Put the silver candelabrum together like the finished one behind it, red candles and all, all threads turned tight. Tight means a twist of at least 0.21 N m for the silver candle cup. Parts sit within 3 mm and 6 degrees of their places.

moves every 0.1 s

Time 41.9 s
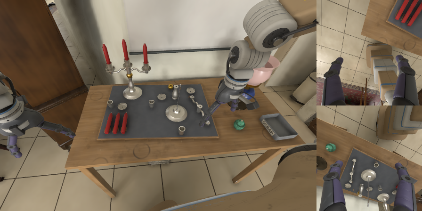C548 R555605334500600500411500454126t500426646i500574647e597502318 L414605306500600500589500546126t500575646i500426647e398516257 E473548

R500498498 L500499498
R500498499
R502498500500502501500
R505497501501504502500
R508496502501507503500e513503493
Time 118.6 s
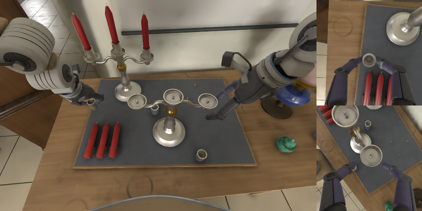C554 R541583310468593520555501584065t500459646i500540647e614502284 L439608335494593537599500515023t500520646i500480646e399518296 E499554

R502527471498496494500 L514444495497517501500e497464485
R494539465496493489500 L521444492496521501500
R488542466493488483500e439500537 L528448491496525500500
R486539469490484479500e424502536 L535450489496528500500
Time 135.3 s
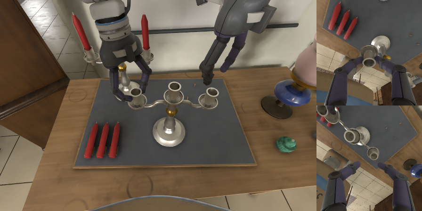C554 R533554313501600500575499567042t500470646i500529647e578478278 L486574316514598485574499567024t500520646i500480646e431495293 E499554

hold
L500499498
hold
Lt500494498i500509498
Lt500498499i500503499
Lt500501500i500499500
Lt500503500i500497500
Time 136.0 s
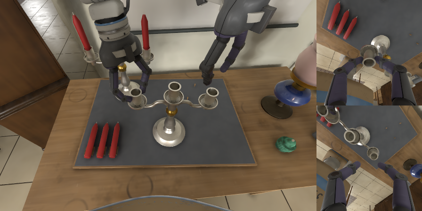C554 R533554313501600500575499567042t500470646i500529647e578478278 L486574316515598485574499567027t500521646i500478646e430496293 E499554

Lt500505500i500495500
Lt500508500i500492500
Li500494500
Li500497500
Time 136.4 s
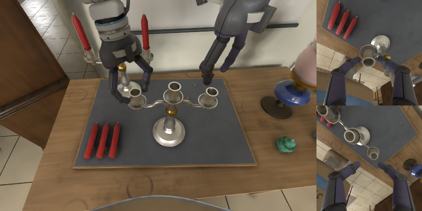C554 R533554313501600500575499567042t500470646i500529647e578478278 L486574316515598485574499567041t500529646i500471646e430496293 E499554

R498499499500499500500
R489502500500496500500
R478505501500490500500 L499499499500499500500
R465510503500480500500 L498499499498493497500
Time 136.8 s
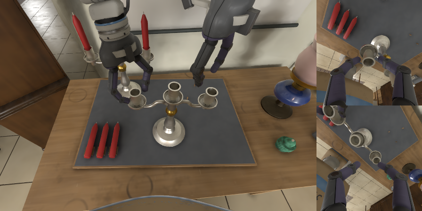C554 R526556314501600500567500574042t500470646i500529647e573479279 L486574316515598485573499568042t500530646i500471646e430496293 E499554

R455515504500473501500 L498499499496486493500
R460518503500476501500 L496499499494480489500
R472518501501483501500 L496499498492476487500
R486515500501491501500 L498499498492479489500
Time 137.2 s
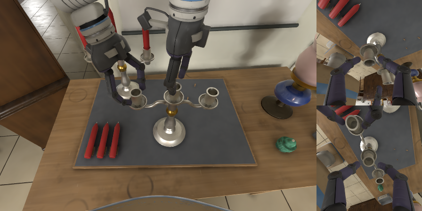C554 R512564315500600500541500591042t500470646i500529647e560482282 L486574315535592483549497587042t500530646i500471646e417503296 E499554

R496512499 L500499498493485493500
R501510499 L501499499495490495500
R502507499 L501499499497494497500
R501503499
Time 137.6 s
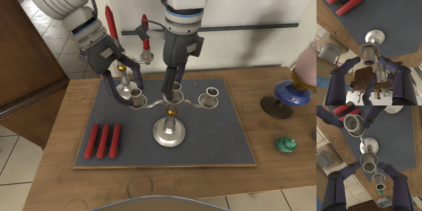C554 R511568315500600500540500592042t500470646i500529647e559485285 L486574315543588483537500593042t500530646i500471646e409508296 E499554

hold
L500499498500500500500
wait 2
L501498499
hold
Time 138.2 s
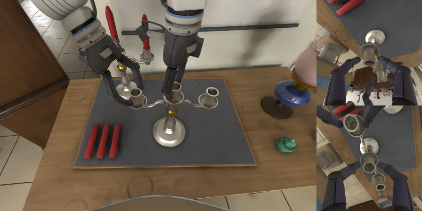C554 R511568316500600500540500592042t500470646i500529647e560485285 L486574315543588483537500593042t500530646i500471646e408508296 E499554

hold
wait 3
R503500499 L502499498
hold
hold
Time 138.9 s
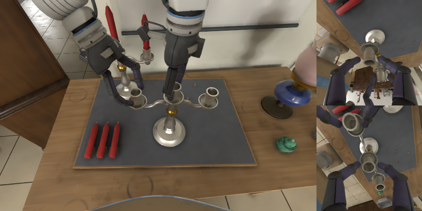C554 R512569316500600500540500592042t500470646i500529647e560485285 L486574315543588483537500593042t500530646i500471646e409508296 E499554

L501499499
hold
Rt500505500i500495500 Lt500496500i500505500
hold
Rt500505500i500495500 Lt500496500
Rt500505500i500495500 Lt500496500i500504500
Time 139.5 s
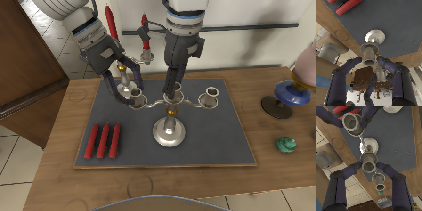C554 R512569316500600500540500592032t500475646i500524647e560485285 L486574315543588483537500593034t500526646i500475646e409508296 E499554

Rt500505500i500495500 Lt500496500i500504500
Rt500505500i500495500 Lt500496500i500504500
Rt500499500i500495500 Lt500496500i500504500
Rt500502499i500498499 Lt500501500i500504500
Rt500508497i500490496 Lt500497499i500505499
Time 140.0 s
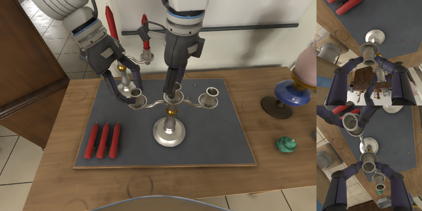C554 R512569316500600500540500592026t500477646i500520647e560485285 L486574315543588483537500593026t500522646i500479647e409508296 E499554

Rt500515495i500482493 Lt500491497i500514495
Rt500518493i500477490 Lt500484494i500521491
Lt500483494i500522491
R501498499500504500500 Li500522491
